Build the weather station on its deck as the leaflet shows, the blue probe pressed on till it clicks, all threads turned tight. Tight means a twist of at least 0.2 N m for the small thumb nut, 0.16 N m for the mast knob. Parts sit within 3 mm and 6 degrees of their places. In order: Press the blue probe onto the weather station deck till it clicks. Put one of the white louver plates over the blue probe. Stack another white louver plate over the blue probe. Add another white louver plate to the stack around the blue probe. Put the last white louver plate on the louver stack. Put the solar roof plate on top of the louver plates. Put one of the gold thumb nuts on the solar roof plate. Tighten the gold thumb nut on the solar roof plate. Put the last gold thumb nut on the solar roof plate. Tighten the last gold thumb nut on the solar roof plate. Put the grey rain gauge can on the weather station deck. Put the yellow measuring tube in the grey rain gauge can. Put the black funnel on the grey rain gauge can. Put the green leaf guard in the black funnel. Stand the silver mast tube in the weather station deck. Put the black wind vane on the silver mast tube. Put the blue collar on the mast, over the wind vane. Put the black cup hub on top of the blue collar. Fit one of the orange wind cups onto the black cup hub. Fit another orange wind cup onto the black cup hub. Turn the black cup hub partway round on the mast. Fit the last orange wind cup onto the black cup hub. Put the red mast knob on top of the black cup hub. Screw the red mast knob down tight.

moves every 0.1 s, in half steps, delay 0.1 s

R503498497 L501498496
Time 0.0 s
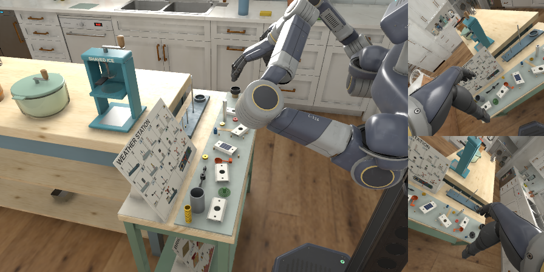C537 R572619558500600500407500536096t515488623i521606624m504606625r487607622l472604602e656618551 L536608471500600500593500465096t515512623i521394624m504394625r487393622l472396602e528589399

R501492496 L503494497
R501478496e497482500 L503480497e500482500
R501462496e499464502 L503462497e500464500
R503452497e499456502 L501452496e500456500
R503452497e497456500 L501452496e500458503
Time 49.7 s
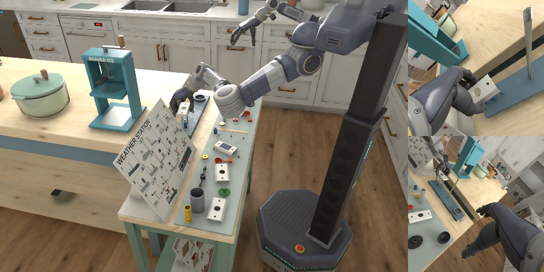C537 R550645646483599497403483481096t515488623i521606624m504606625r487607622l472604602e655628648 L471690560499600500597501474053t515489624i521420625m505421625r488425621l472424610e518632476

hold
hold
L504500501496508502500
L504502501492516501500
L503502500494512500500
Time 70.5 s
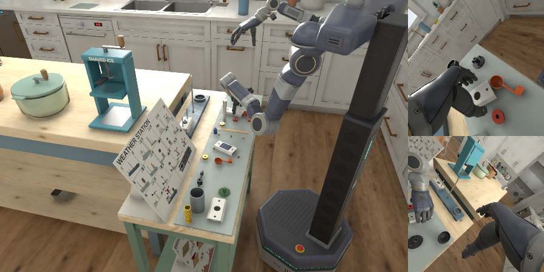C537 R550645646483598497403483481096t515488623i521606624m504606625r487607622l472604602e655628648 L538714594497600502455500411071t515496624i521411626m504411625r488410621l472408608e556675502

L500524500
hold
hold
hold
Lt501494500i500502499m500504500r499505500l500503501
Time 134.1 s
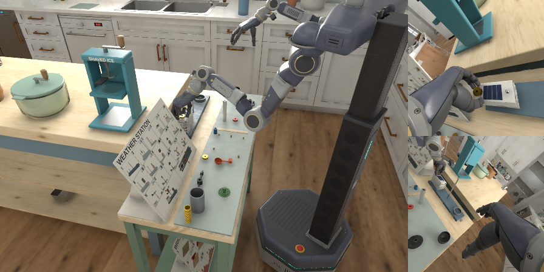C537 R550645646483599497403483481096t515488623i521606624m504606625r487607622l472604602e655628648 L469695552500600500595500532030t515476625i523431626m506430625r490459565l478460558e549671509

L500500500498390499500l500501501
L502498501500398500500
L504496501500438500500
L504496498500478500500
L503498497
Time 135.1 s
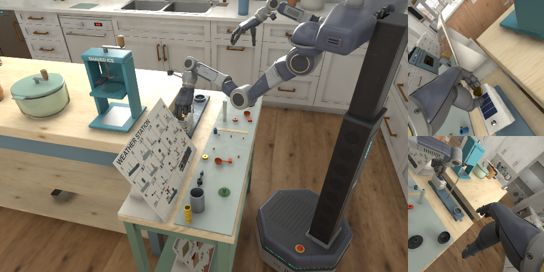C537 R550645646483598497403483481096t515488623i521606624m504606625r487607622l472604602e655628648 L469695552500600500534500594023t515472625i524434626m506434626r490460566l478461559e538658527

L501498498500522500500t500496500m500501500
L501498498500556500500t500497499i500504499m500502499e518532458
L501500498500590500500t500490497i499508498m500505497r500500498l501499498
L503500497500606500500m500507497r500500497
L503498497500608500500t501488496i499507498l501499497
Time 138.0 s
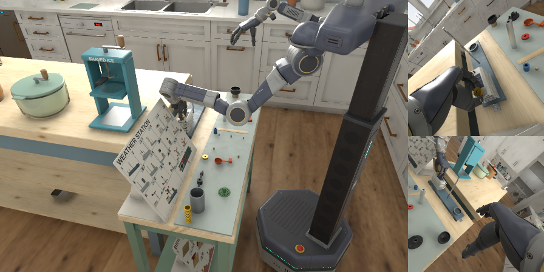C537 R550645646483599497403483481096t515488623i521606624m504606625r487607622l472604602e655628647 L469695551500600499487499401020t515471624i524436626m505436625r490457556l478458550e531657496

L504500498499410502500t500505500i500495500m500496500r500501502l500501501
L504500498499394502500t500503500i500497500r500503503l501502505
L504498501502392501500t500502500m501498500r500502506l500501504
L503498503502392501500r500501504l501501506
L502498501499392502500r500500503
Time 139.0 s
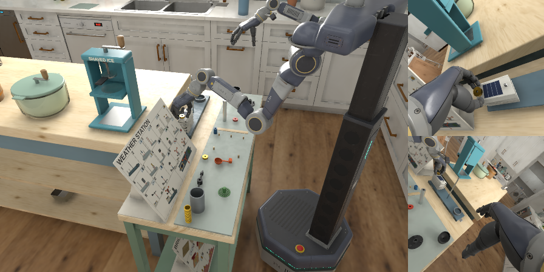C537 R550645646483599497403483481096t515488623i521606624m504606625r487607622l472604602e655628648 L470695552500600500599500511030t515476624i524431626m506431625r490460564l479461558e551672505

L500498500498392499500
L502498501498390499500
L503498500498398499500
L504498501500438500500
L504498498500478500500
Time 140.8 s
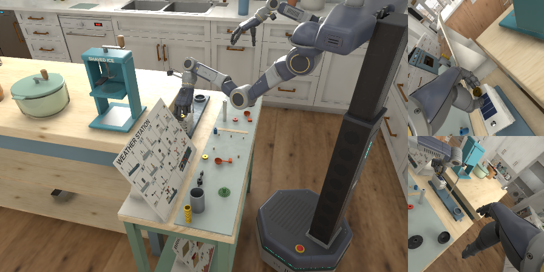C537 R550645646483598497403483481096t515488623i521606624m504606625r487607622l472604602e655628648 L469695552500600500535500594027t515474624i523432626m507432625r490460566l479461559e538658527

L503500497500520500500t500502500i500506500m500505500e504512480
L503500497500556500500t500495499i500503499m500503499
L503500497500590500500t500486496i499506498m500505498r500499498l500500498
L504500498500606500500t501478493i499508497m499507497r500500497l501500497
L503500497500610500500t501479493i499509497m499508497r500500497
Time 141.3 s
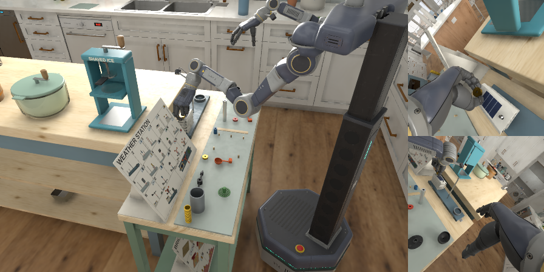C537 R550645646483598497403483481096t515488623i521606624m504606625r487607622l472604602e655628648 L469695552500600500569500572019t516471625i524437626m507437625r490460565l478461559e542665518

L501500496500610500500t500479493i499510497m499509496r500500497l501499498
L501500496500608500500m500509496r500500497l501500498
L501500496501608498500l500500498e516510451
L501500496501608498500t500480493r500500497l500500498
L498500496503610500500
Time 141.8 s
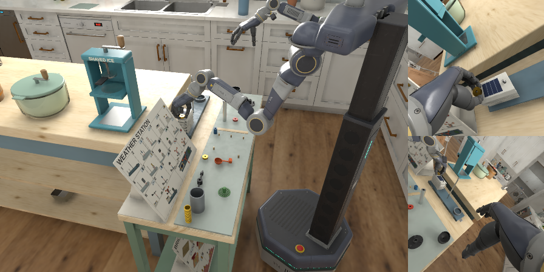C537 R550645646483598497403483481096t515488623i521606624m504606625r487607622l472604602e655628648 L470695552501600499598499478017t516469624i524438625m506437625r490460561l479460555e552673502

L498500496503610500500r500499497l500499498
L498500496500608500500
L498500496500608500500
L498500499501610498500r500499499l500499499
L498500499501602498500
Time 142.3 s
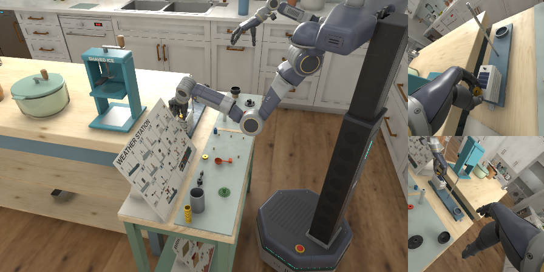C537 R550645646483598497403483481096t515488623i521606624m504606625r487607622l472604602e655628648 L469695551500600499532499405017t516469624i524438625m506437625r490459557l479459552e541666495

L498498499501564498500
Lt499480493r500499499
L498498499500504500500
hold
hold
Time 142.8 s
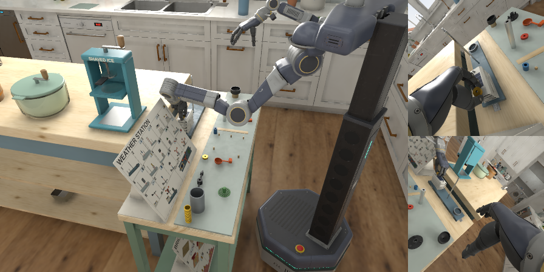C537 R550645646483598497403483481096t515488623i521606624m504606625r487607622l472604602e655628647 L469695551500600500484500401017t516469624i524438625m506437625r490458556l478458551e530657496

Lt499485495i498507497m500507497
L500498500500496500500t499495499i499502499m500502499
L500498500500488500500t500501500i500499500m500499500
L498498499500474500500t500502500i500498500m500498500
L500498497498442499500t500503500i500497500m500497500
L503500497498410499500t500503500i500496500m500496500
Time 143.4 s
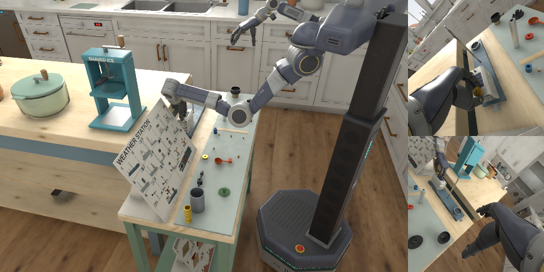C537 R550645646483599497403483481096t515488623i521606624m504606625r487607622l472604602e655628648 L469695551500600500493500400021t516471625i524436625m506435625r490458556l478458551e532659496

L504500498499394502500t500504500i500494500m500495500r500500503l500501501
L503500500499392502500t499503500r500501504l501502505
L502500501500392500500i499495500r500500505l500501504e552530516
L502500501500392500500i499498500r500501504l500501503
L502500501499392502500i499500500m500501500r499500503l500500502
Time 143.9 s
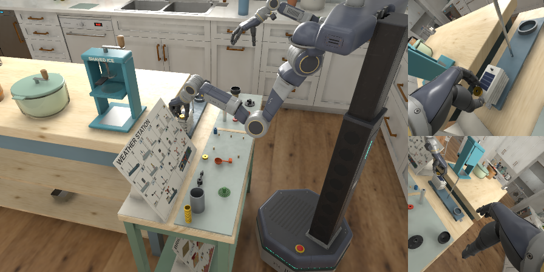C537 R550645646483598497403483481096t515488623i521606624m504606625r487607622l472604602e655628648 L469695551501600499577499436031t516476624i524429625m506429625r490458560l479460555e550672497

L503500500499392502500i500502500
L503500500499392502500r500500502l500500502
L502500501500392500500r500500502
L500500500498392499500l500500502
L500500500498392499500r500501501l501500501e441452571
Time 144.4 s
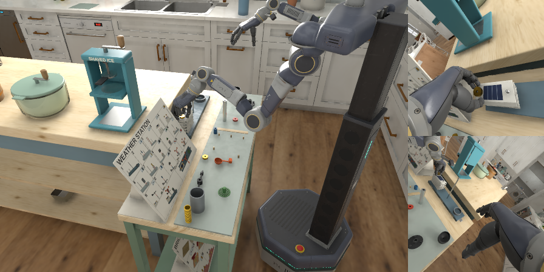C537 R550645646483598497403483481096t515488623i521606624m504606625r487607622l472604602e655628647 L469695551500600501595500531031t515476625i523430625m506430625r490459564l478460558e549671508

L500500503497392500500r500501501
L502500501498398499500t502498500l501501501
L504500501498438499500t502499500
L504500498498478499500
L503500497t502500500
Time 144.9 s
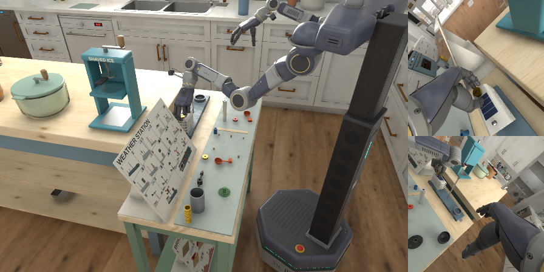C537 R550645647483599497403483481096t515488623i521606624m504606625r487607622l472604602e655628648 L469695552500600499537501593030t514475624i523430625m506430625r490460566l479461560e537658526

hold
Lt501496500i500503500m500504500
L501500498500502500500t500495500i500510500m500510500
L501500498500504500500m500505500
L500500497500508500500t499495500i500505500
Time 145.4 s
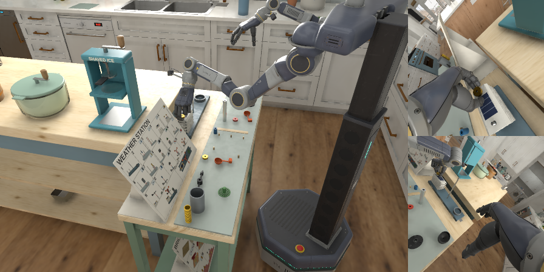C537 R550645646483598497403483481096t515488623i521606624m504606625r487607622l472604602e655628648 L469695552500600499536501593024t516473624i524434625m507435625r490460566l479461560e537658526

L501500498500522500500t499498500i500498500m500499500
L501500498500556500500t500493498i499505498m500505498l500500499
L503502497500590500500t501487496i499509497m499509497r500500497l500500497
L503500497500606500500t501481494i498512497m499512496l501500497
L503500497500608500500t500482494r500500497e544542427
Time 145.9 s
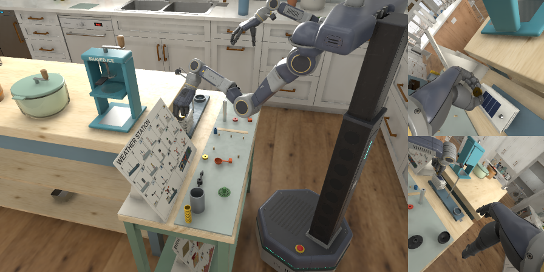C537 R550645647483598497403483481096t515488623i521606624m504606625r487607622l472604602e655628648 L469695552500600499570500572018t517470624i524438625m506437625r490460565l479461559e543665518

L503500497500608500500t499482494r500500497l501499497
L504500498500610500500
L503500497500610500500r500500497l500500498
L503500497501608498500t498482494r500499497l500500498
L503500497501608498500
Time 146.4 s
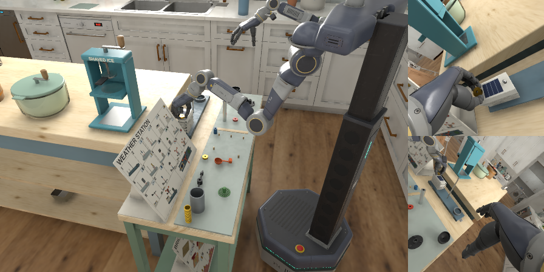C537 R550645646483598497403483481096t515488623i521606624m504606625r487607622l472604602e655628648 L469695552500600499598500478016t517470624i523438626m505438625r490460560l479460554e553673502

L501500496501610498500e458476466
L501500496500610500500r500499498l500499498
L501500496500610500500
L500500497501610498500
L500500497501602498500t498482494r499499499l500499499
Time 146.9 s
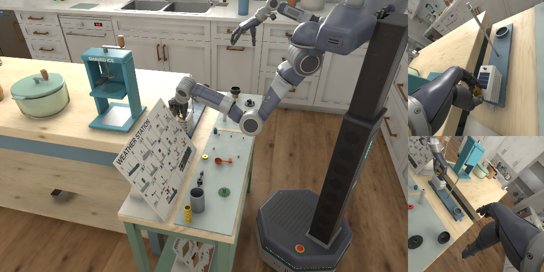C537 R550645646483598497403483481096t515488623i521606624m504606625r487607622l472604602e655628648 L469695552500600499532499405016t517470624i523438626m505438625r490458557l478460552e541666494

L500500497501564498500
hold
hold
hold
Lt498491497i499505498m500505498
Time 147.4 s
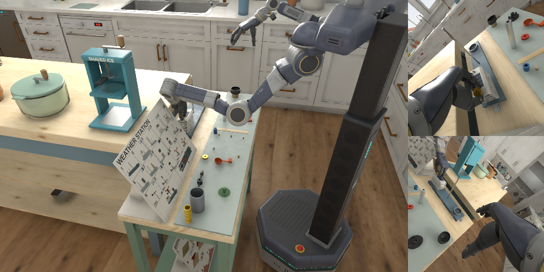C537 R550645646483598497403483481096t515488623i521606624m504606625r487607622l472604602e655628647 L469695551500600500485500401016t517470624i523438626m505438625r489457556l478459551e530657496

L500500497499498502500t501500500i500501500m500501500
L500500497499490502500t500501500i500498500m500499500
L500500497500474500500t500502500i500497500m500497500
L501500496500440500500t499503500i500496500m500496500
L503500497499410502500t499505500i499493500m500494500r500501502l500501501
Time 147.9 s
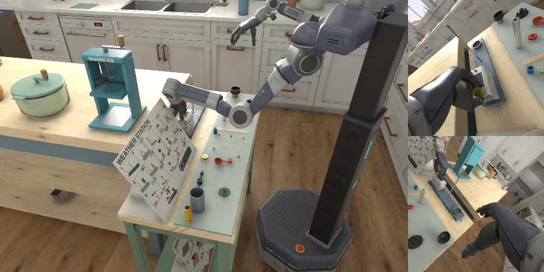C537 R550645646483598497403483481096t515488623i521606624m504606625r487607622l472604602e655628647 L469695551500600500500500400022t517472624i524435626m505436626r489457556l478459551e532659495

L503500500500396500500t499503500m501494500r500501504l501502505
L503500500500392500500t499502500i500494500l501501504
L502500501499390502500m501497500r500501506
L502500501499392502500t499500500l501501504
L503500500500392500500m500500499r500501505e515508529
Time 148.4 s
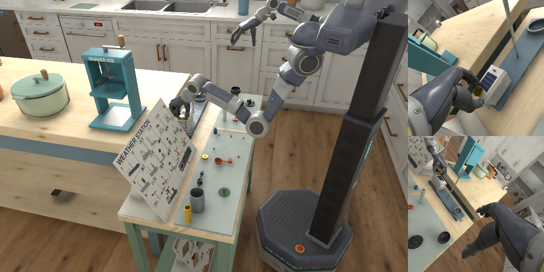C537 R550645646483599497403483481096t515488623i521606624m504606625r487607622l472604602e655628648 L469695551501600499583499444032t516476624i523428625m506429625r490459562l478460555e550672497

L503500500500392500500i500501500m500501500r500500502l500500504
L502500501499392502500i500502500m500502500r500500502l500500502
L502500501499392502500m500503500
L503500500499392502500i500502500
L502500501498390499500
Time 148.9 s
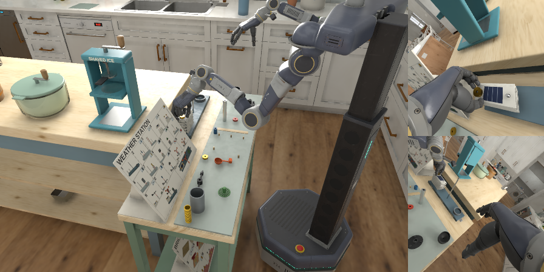C537 R550645646483598497403483481096t515488623i521606624m504606625r487607622l472604602e655628648 L469695551500600500591500541033t513478624i524429625m506430625r490460566l478461560e549671508

L499500502498390499500e442438579
L500500503498400499500t504498500
L503500500500438500500
L504500498500478500500
hold
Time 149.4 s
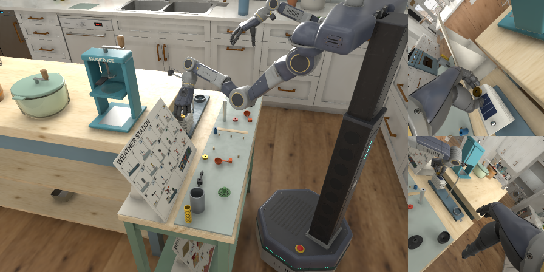C537 R550645647483599497403483481096t515488623i521606624m504606625r487607622l472604602e655628648 L469695552500600500535500594029t515475624i523431625m506431625r490460566l478461560e537658526

hold
hold
hold
Lt499492500i500505500m500505500
L501500498500502500500t499490500
L501500498500508500500t499495500i500505500m500505500
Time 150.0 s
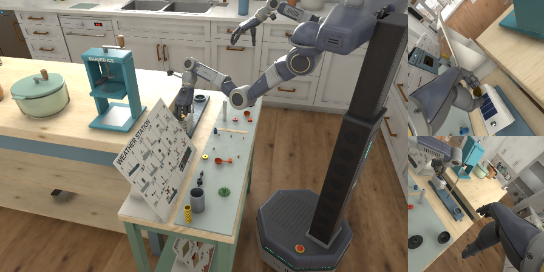C537 R550645646483598497403483481096t515488623i521606624m504606625r487607622l472604602e655628648 L469695552500600500535500594024t516472625i524433625m506433625r490460566l478461560e537657526

L501502496500522500500t499501500i500505500m500501500
L501502496500556500500t500496498i500502499m500502499
L503502497500590500500t500487496i499504498m500505498r500500498l500499498
L503502497500606500500t500479494i499506498m499508497r500500497l501500497
L504500495500610500500t500479493i499508498m499508497l501499497
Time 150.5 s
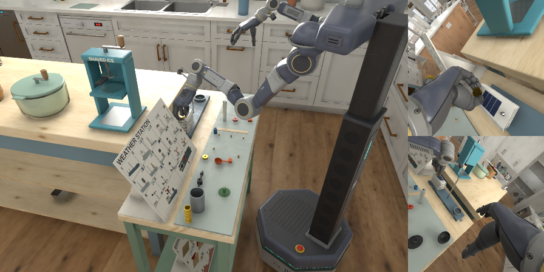C537 R550645647483598497403483481096t515488623i521606624m504606625r487607622l472604602e655628648 L469695552500600500576500565018t517469624i523437625m506436625r490460565l478461559e542665518

L502500494500612500500r500500497l501499497e542532430
L500500494499610502500t499481494m500509497r500500497
L500500494500610500500l500500498
L500500494500610500500r500500497l500500498
L498500496502610501500
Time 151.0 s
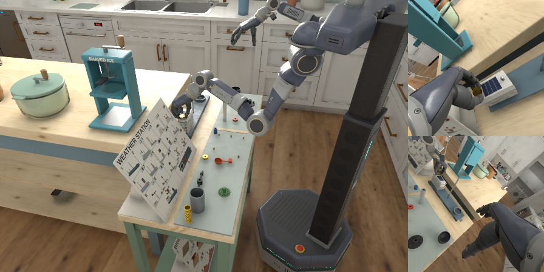C537 R550645646483598497403483481096t515488623i521606624m504606625r487607622l472604602e655628647 L470695552501600499595499468017t517468624i524437625m506436625r490460561l479460555e552673501

L498500496502610501500t498481493r500499497l500499498
L497500495503610500500
L495502496501610498500
L497502497500610500500r500499498l500499498
L497500497502604501500
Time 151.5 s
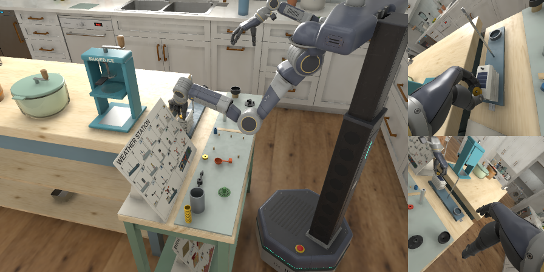C537 R550645646483598497403483481096t515488623i521606624m504606625r487607622l472604602e655628647 L470695551500600499522499403017t517468624i524437625m506436625r490459558l478459552e541666494

L496500499503566500500
L497500500
Lt497481493r500499500
hold
Lt497486495i499506498m500506497
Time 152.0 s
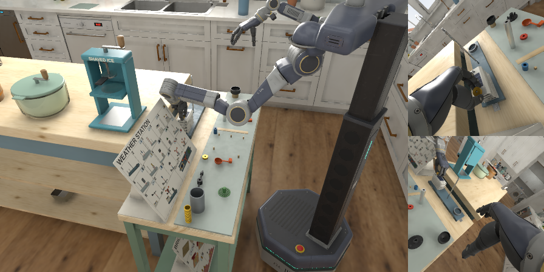C537 R550645646483598497403483481096t515488623i521606624m504606625r487607622l472604602e655628647 L469695551500600500484500401017t517468624i524437625m506436625r490458556l478458551e530657496

Lt499495498i500502499m500502499
L497500500499498502500t500501500i500499500m500499500r500501500
L498500499499490502500t500502500i500497500m500498500
L500500500500474500500t500503500i500496500m500497500e515516489
L500500500500440500500t500503500i500495500m500496500
